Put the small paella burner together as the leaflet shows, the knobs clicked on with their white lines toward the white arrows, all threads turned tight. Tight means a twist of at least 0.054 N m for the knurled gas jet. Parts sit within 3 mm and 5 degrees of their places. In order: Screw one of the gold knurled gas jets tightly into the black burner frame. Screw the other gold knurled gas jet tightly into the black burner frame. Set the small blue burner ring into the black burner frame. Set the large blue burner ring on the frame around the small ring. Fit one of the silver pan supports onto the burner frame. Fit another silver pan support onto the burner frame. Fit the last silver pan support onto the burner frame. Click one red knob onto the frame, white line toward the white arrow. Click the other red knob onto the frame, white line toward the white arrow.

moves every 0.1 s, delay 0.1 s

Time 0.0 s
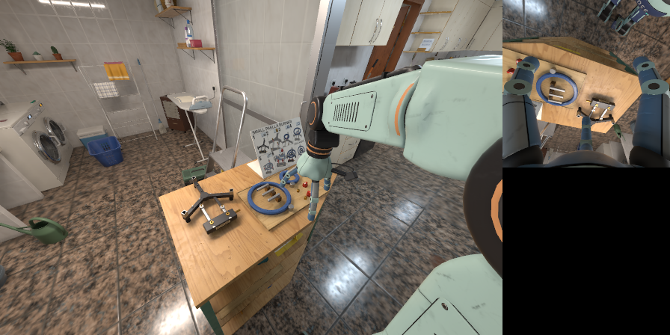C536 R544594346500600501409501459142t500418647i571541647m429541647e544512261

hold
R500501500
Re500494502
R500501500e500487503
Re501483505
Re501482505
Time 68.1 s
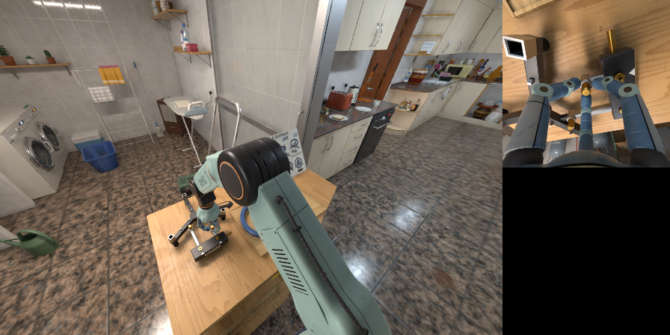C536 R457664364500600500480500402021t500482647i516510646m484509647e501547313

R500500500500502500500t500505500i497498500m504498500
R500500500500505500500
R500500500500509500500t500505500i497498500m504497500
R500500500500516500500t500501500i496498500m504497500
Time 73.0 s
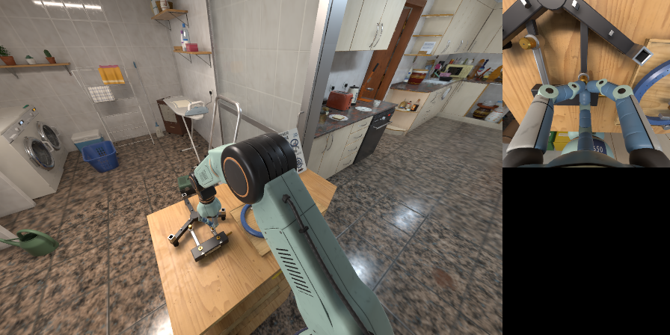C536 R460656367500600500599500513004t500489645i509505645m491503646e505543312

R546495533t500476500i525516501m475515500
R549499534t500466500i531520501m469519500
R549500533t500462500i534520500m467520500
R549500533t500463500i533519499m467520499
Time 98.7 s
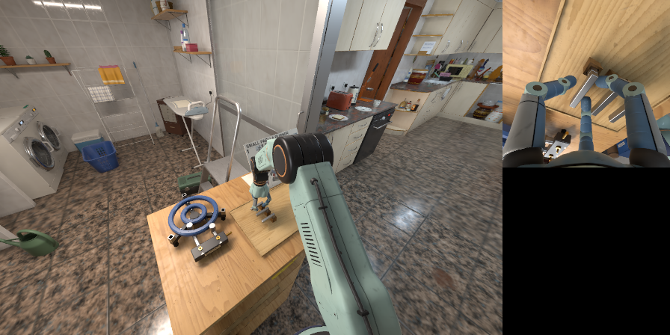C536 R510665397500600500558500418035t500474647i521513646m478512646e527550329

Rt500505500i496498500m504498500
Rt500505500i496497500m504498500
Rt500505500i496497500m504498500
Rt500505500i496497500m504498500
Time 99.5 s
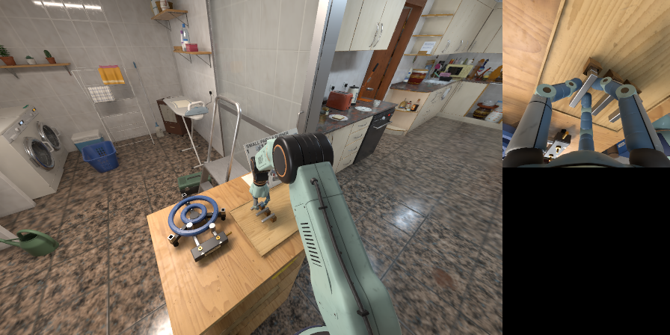C536 R510665397500600500558500418017t500483647i513509648m486509647e527550329

Ri494496499
Ri494495499
Ri494495499
hold
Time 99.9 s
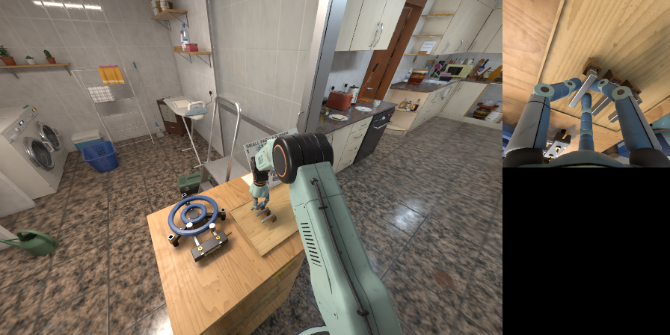C536 R510665397500600500558500418016t500483647i510508648m485509646e527550329

Rt500504498i494494495m504497498
Rt500507497i491492493m507495496
Rm507496497
Rt500507497i494493496m504497498
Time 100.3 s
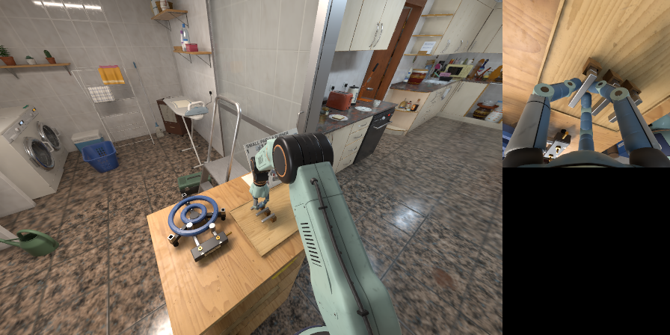C536 R510665397500600500558500418010t500483646i505507646m488507645e527550329

Ri496492496m502497499
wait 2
R500493500
R500486500
R500482500i497492497m501497499
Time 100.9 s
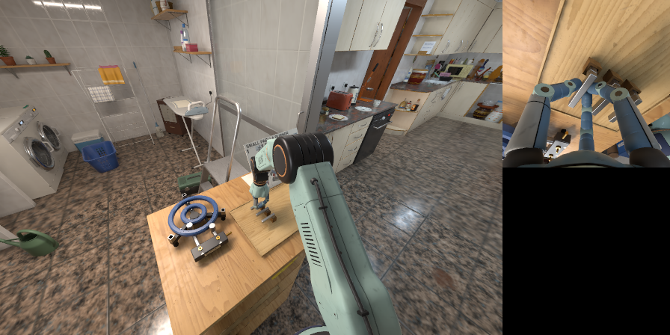C536 R510663397500600500558500418009t500483646i504507646m489507644e527549328

R500481500500499500500
R499474499500493500500
R495467498500484500500
R483466493500472500500i498492497m501497499
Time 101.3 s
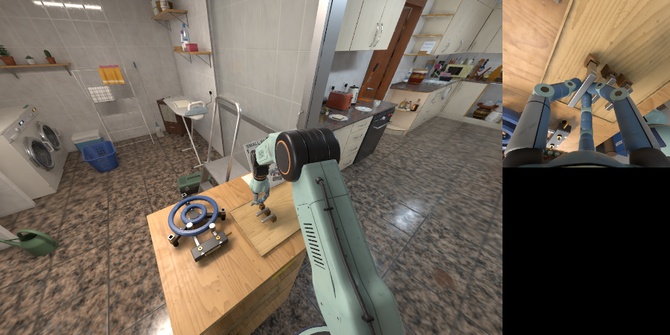C536 R510653397500600501564501423009t500483647i505507646m489507644e528543324

R470471487499463500500
R464482484499459500500
R462493483499458500500
R463498484499459501500
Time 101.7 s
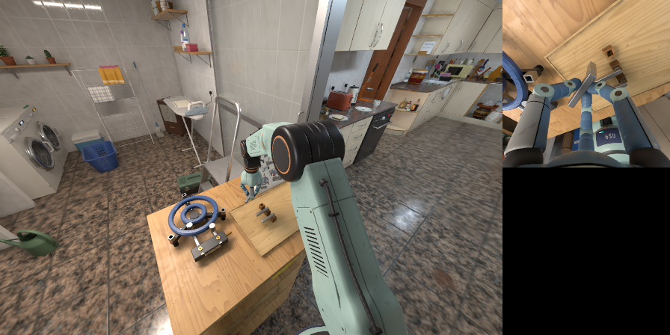C536 R497643392500600500595500469009t500483647i505506646m489507644e522540319

R464499484499458501500
R465500485500458501500t500508497i499492498m500497500
R466500485500458501500
R467500486499459500500
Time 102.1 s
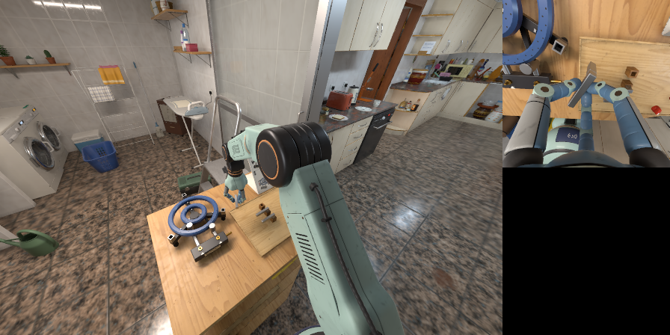C536 R481643385500600499595500531009t500483647i505506646m489507645e516540316

R467500486499458500500
R468500486500458501500t500507497i494494496m503498498
R468500486500458501500
R468500485499458500500
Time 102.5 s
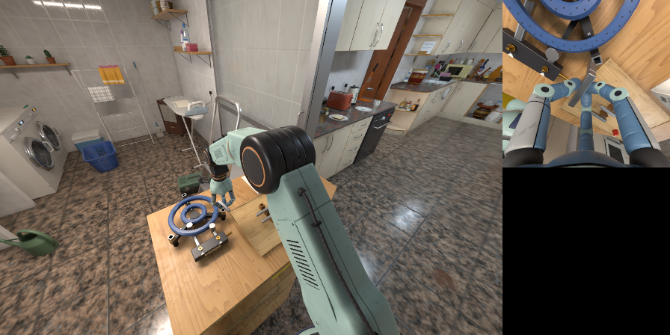C536 R467643378501600500558500582009t500483647i504506646m489507645e509542314

R468500485499459500500
R467499486500459500500
R466500485500458500500
R465500485500458501500i496493496
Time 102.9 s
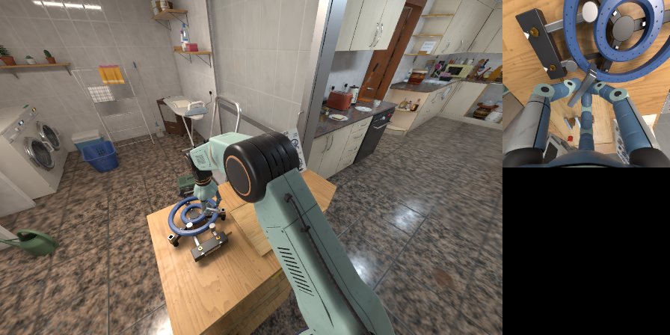C536 R454643373502600500507500600009t500483647i504506646m490507644e504544312

R464499484499458501500
R462500483499458500500
R460500483500459500500
R458502481500460500500
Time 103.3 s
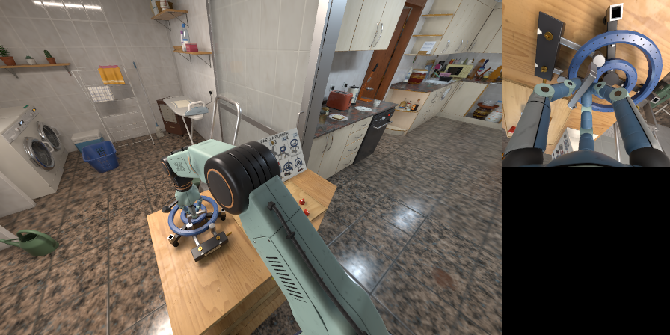C536 R438643366502600501446500584009t500483647i504506646m490507644e495548309

R458503481500463501500
R468507486500474501500
R479510491500485501500i497492497m501498499
R491508496500493500500
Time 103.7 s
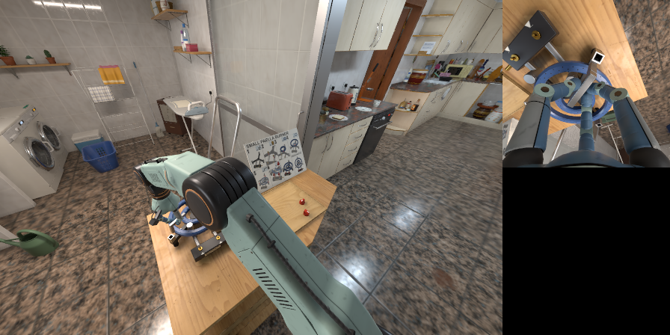C536 R420645358502600502410500543009t500483647i504506646m490507644e485556307

R497502499
hold
hold
hold
R499502500499500498500
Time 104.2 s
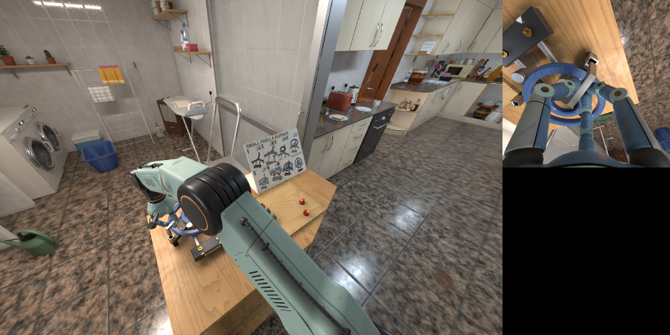C536 R419646357502600502408500540009t500482647i504506646m490507644e485557306

R498504501498500496500
R497505501498500495500
R497504501498500495500
R499504501
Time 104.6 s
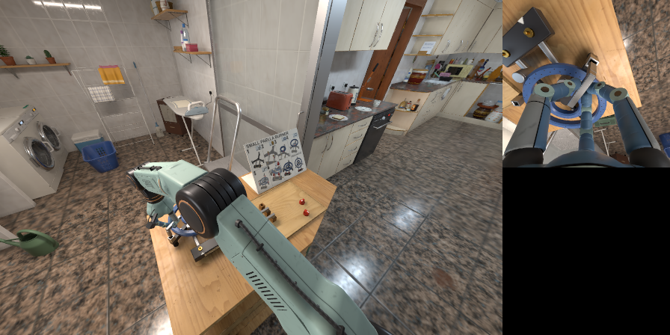C536 R418648357506600500409506540009t500482647i504506646m490507644e482562307

R500505500
R501505500
R500505500
R500504500
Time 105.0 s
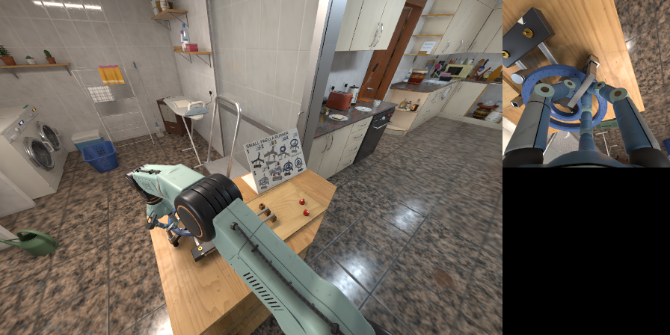C536 R418650357509600499409508540009t500482647i504506646m490507644e480565308

R500504500
R500504500
R500505500
R500505500t500508497m500497500
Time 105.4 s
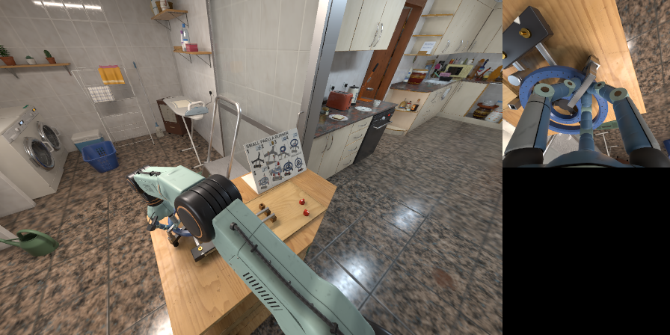C536 R418652357509600499409508540009t500482647i504506646m490507644e480566308

R500505500
R500504500
R500504500
R500505500
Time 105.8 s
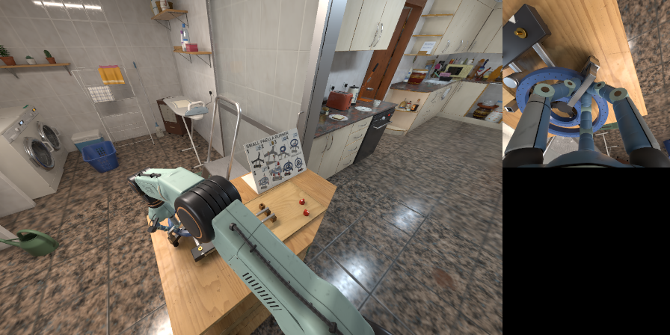C536 R418654357509600499409508540009t500482647i504506646m489506645e480567309

R500505500
Rt500508496i498491497m501498499
hold
hold
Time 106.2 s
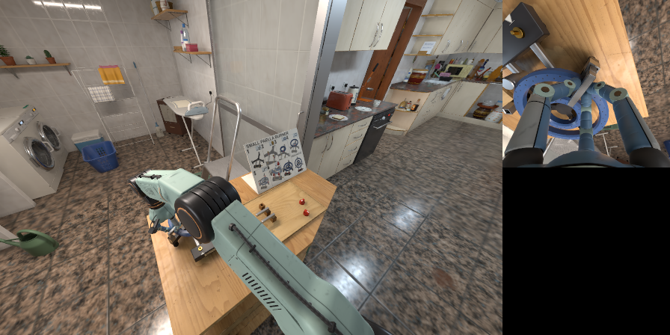C536 R418656357509600499409508540008t500482647i504506646m489506645e479567309

Rt500504499i499496499m500499500
R500498500t500500501i500501500m500500501
R500489500t500498500i502501500m498501500
R504480500500499500500t500496499i504502500m496502500
R520477504500495500500t500491499i516507500m489506500
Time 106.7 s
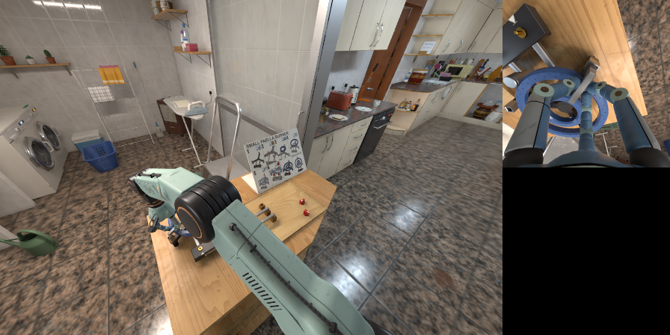C536 R419652357509600499408508539013t500480647i506507646m488507645e481565308

R538481508500491500500t500494499i516507500m491505501
R549489511499486501500i512505500
R554495512499482501500m497502501
R555499512500479501500t500501500i503500501
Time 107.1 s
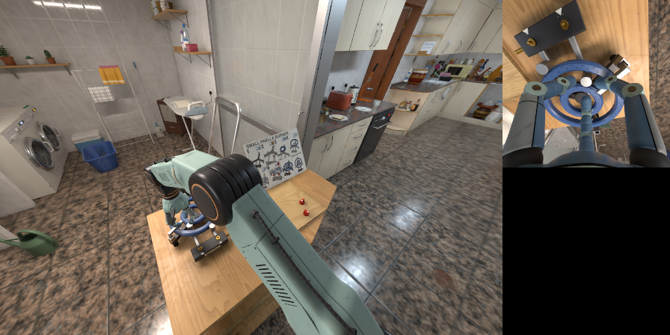C536 R438646362507600500402507520034t500474646i521513646m479512646e493549308

R555500511500477501500
R555500512499475501500
R555499512499474501500
R555499512499474501500
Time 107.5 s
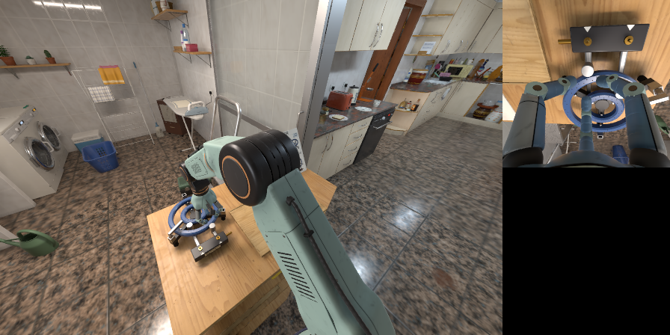C536 R462646367504600502402505483035t500475646i522513647m479513646e507539308

R555499512499473501500
R554500512499473501500
R554500512499473501500
R555500512499473500500
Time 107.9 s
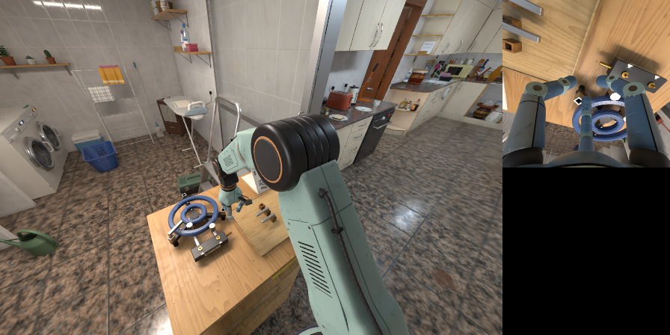C536 R486646373501600502416502445035t500475646i522513647m479513646e519533309

R555500512499474500500
R555501512499475500500
R553503512499477500500
R548512511499480500500
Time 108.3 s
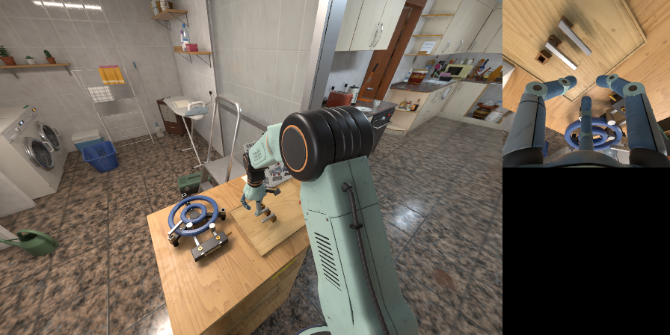C536 R510647378500600501442501419035t500475646i522513647m479513646e529531311

R540521509500484500500
R524524506500489500500
R510522502500494499500
R501513500500497499500
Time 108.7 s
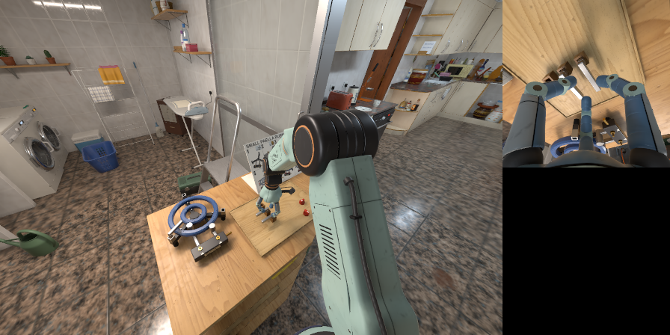C536 R522655381499600500457500410035t500475646i522513647m479513646e533534316

R499505500
hold
hold
R500509500
R500518500
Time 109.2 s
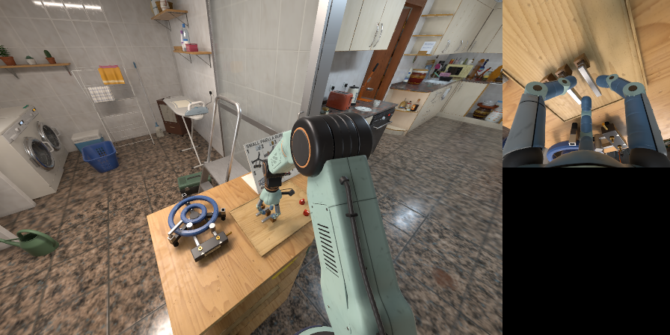C536 R522657381500600500458500409035t500475646i522513647m479513646e533536318

R500519500
R500513500
R500507499
hold
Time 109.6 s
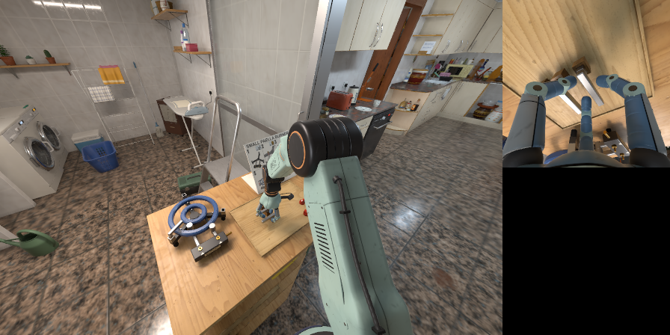C536 R522664381500600500458500409035t500475646i522513647m479513646e532539321

hold
hold
Rt500505500i495497499m503498500
hold
Rt500505500i495497500m503498500
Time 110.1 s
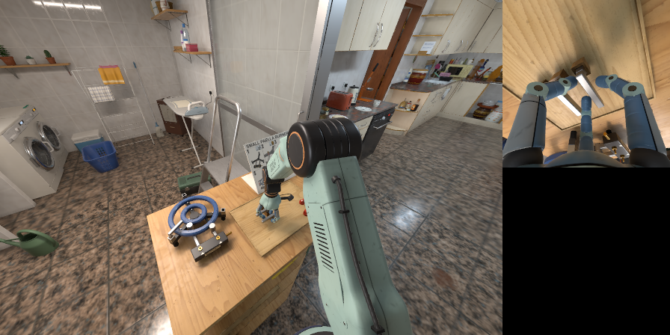C536 R522665381500600500458500409028t500478646i519511646m480512646e532539321

Rt500505500i496498500m504498500
Rt500505500i496498500m504498500
Rt500505500i496497500m504498500
Rt500505500i496498500m504498500
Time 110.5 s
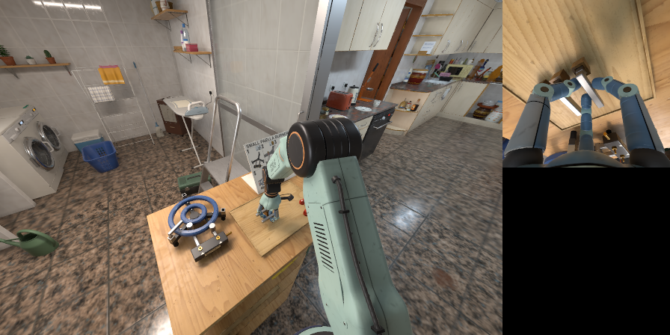C536 R522665381500600500458500409020t500483647i516509647m484510646e532539321

Rt500499500i501500500m504498500
Ri501500499m504497500
Rm504497500
Rt500501500i499499500m501500500
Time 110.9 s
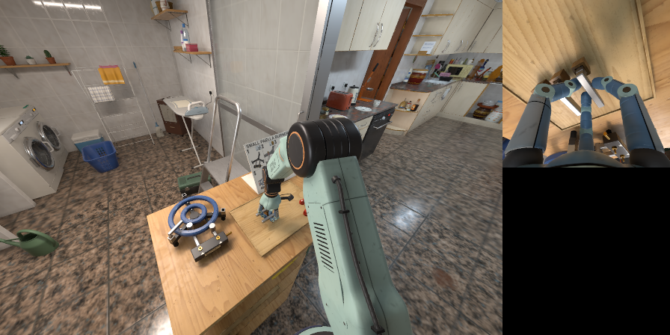C536 R522665381500600500458500409017t500483647i516509647m487507647e532539321

Rt500505498i494497498m504498497
hold
hold
Rm503500499
Rt500503499i494496497m504500499
Ri493496497
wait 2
R500493500i493495497
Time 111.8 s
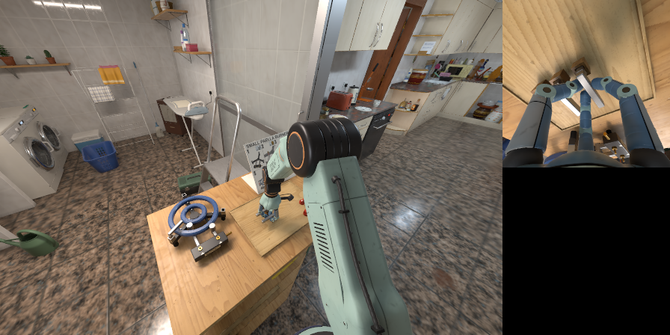C536 R522665381500600500458500409012t500486646i515509647m489505645e532539321

R500486500t500503499
R500482500i492495496m504500498
R500481500m505500498
R499475501500501500500t500504498i491495495m506500498
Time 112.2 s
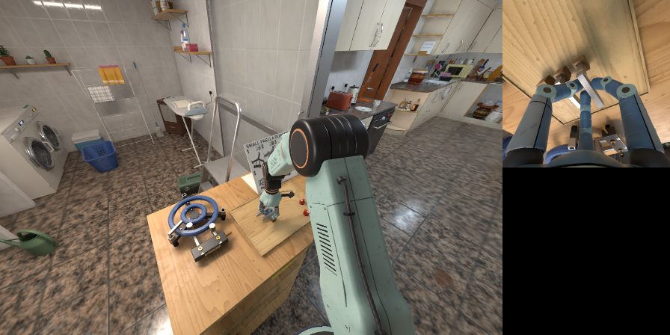C536 R522658381500600500458500409012t500487646i515509647m490505645e533536318

R495469501500503500500
R480467502499507500500
R464470504499510501500
R452481506499512501500t500503499
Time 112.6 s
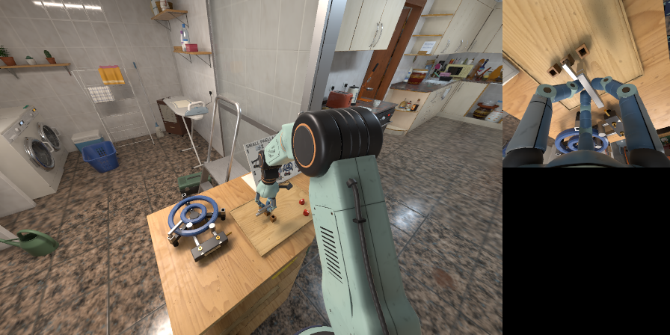C536 R513645382500600500450500414011t500487645i515509647m490504645e531532313

R446492506500513500500m505501498
R444499506500514500500
R443500506500514501500
R445500507499513502500
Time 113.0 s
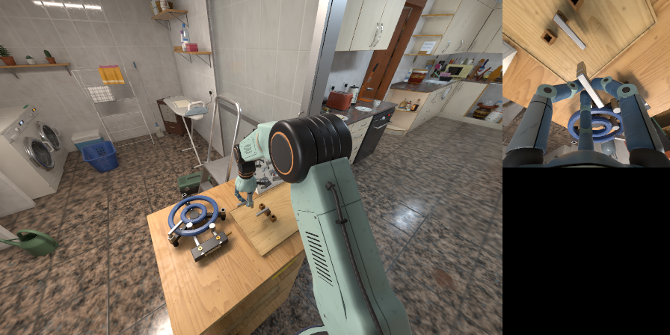C536 R492643384500600500435499424011t500488646i515509647m490505645e523535314

R445500507500513502500
R446502506500512501500
R450504505500510501500
R463508504500506501500
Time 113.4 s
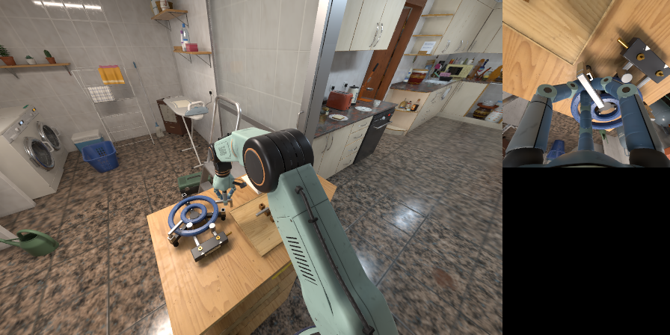C536 R468643386498600499422498438011t500488646i515509647m490505645e512544318

R478510502500503501500
R491507501
hold
R500500500t500502499m505502499
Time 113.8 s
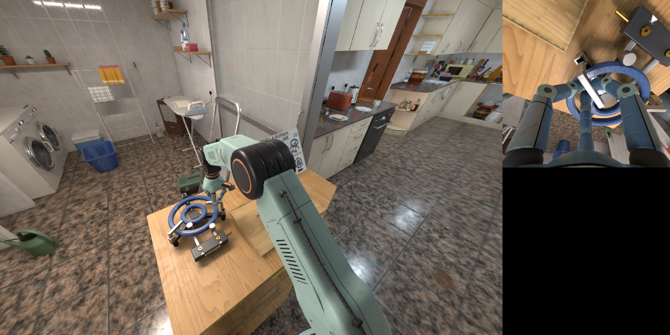C536 R460646387497600499419497441011t500488645i515509647m490505645e506551320

hold
hold
R501501501
R501503501498499499500t500503498i492495496m505498497
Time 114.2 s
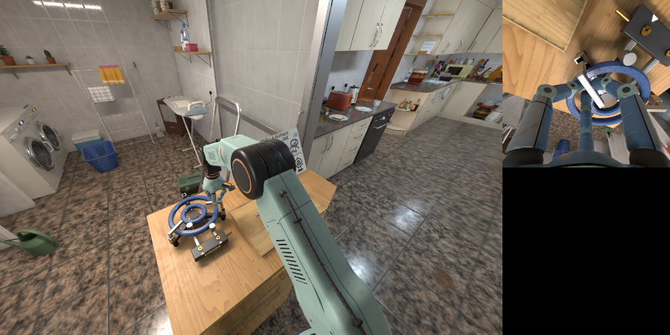C536 R460647387497600499419497441011t500488645i515509647m490505646e506551320

R501504501
R500505501498499499500
R500505500
R500505500
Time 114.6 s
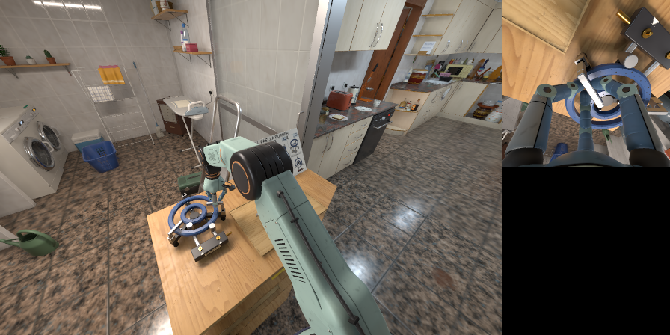C536 R460649388499600496420497440011t500488645i515509647m490504645e505554322

R500504500
R500504500
R500504500i491495496m505501499
R500505500
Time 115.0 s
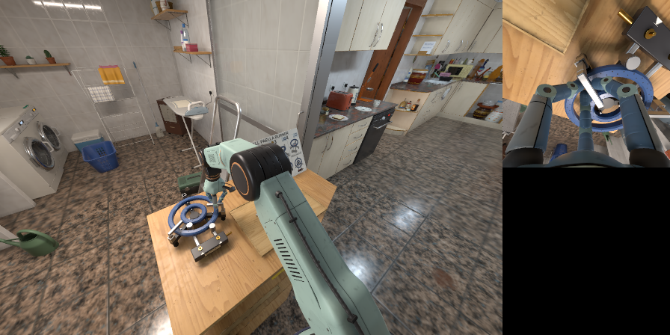C536 R460651388499600496420497440010t500488645i515509647m490503645e505554323

R500505500
R500505500
R500505500
R500505500m505501498
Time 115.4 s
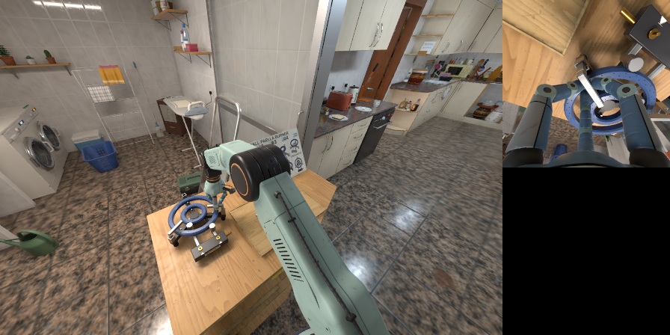C536 R460653388499600496420497440011t500488645i515509647m490504645e505555323

R500504500
R500504500
R500504500t500502499m505502498
R500504500i491494495
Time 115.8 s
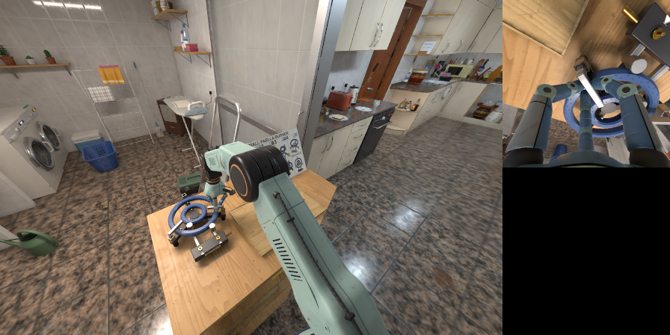C536 R460655388499600496420497440010t500488645i515509647m491504645e504556324

R500503500
hold
hold
Rt500501500i496497498m503501499
R501498500t500499500i500500501m500499500
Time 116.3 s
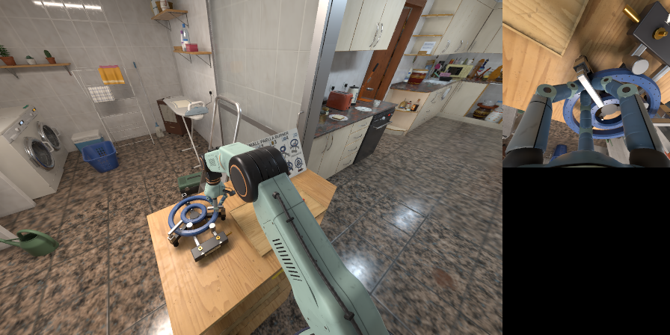C536 R460656388499600496420497440010t500488645i515509646m491504645e504557324

R501488500t500498500i502501500m498501500
R504479500t500496500i503502500m496502500
R520477499503503498500t500490501i507504499m489507501
R539482499506507497500t500490501i505503499m490507501
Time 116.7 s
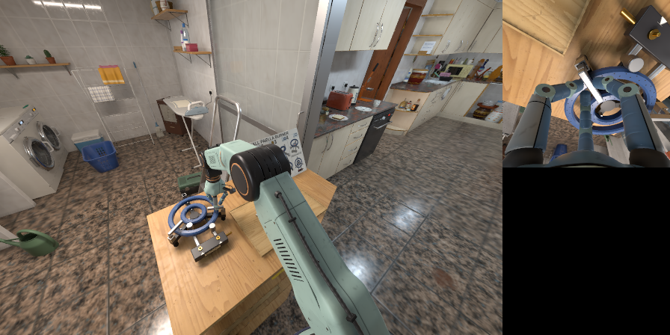C536 R462650388499600497420497441017t500485645i518510647m488505645e507551321

R551489499509511495500t500492501i503502500m492506501
R555496498511514493500t500496501
R553500498512516492500
R551500499512516491500
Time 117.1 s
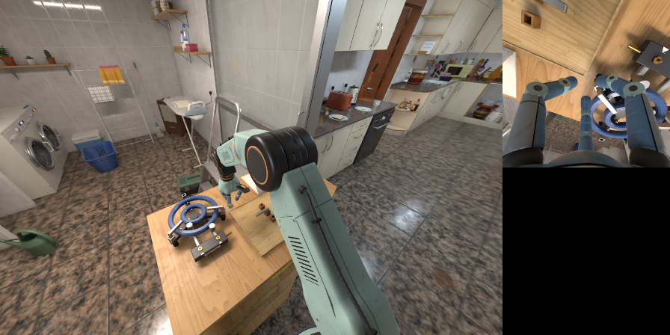C536 R481646388506599509412509454033t500476646i522513647m479512646e514541316

R551501499512516489500
R551503499511517489500
R547512499509516489500
R541521500508513490500
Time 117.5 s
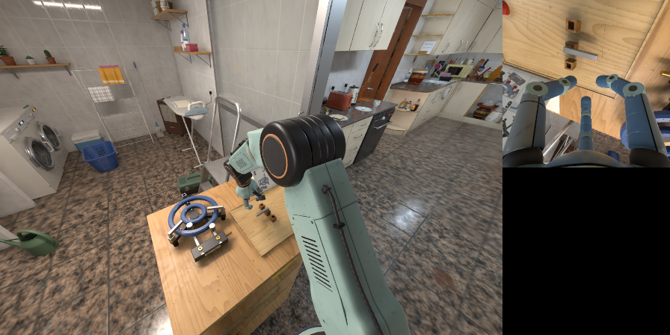C536 R506647388525594523406529483034t500475647i522513647m478512646e521535312

R525525501505509492500
R510523501503505495500
R502514500
R500505499
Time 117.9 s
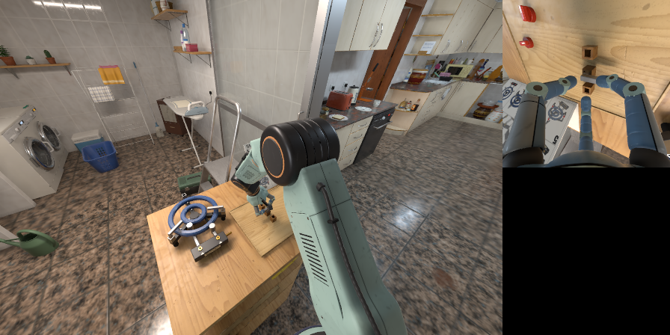C536 R516657388536590526408538496034t500475647i522513647m478512646e519539316

hold
hold
R500510501
R499518501
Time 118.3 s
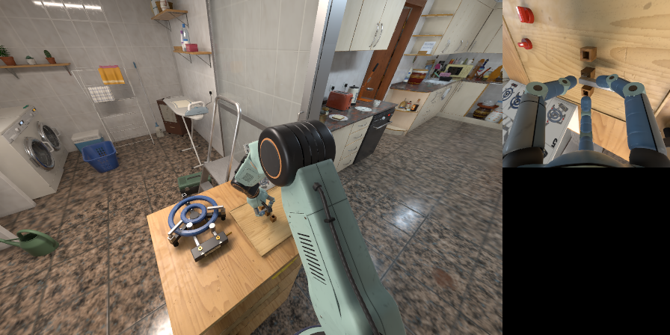C536 R516658388536589526408539496034t500475647i522513647m478512646e519540317

R499518500
R499513500
R500507500
hold
